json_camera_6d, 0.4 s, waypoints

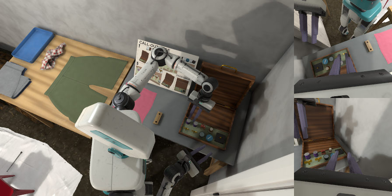R 322 286 1101, 79 -28 55, 55 73 -42, 38. L 258 114 1155, -17 68 71, -80 -52 30, 17. Base. Camera 2114, -8 -45 -89
{"right": {"position": [0.322, 0.286, 1.101], "rotation": [0.279, -0.629, -0.726, 0.546, 0.725, -0.419], "gripper": 0.038}, "left": {"position": [0.258, 0.114, 1.155], "rotation": [-0.573, 0.519, -0.634, -0.801, -0.516, 0.303], "gripper": 0.017}, "base": [0.000, 0.000, 0.000]}

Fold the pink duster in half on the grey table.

{"right": {"position": [0.322, 0.286, 1.100], "rotation": [0.279, -0.629, -0.726, 0.546, 0.726, -0.419], "gripper": 0.038}, "left": {"position": [0.251, 0.102, 1.160], "rotation": [-0.181, 0.672, -0.718, -0.983, -0.116, 0.140], "gripper": 0.017}, "base": [0.000, 0.000, 0.000]}
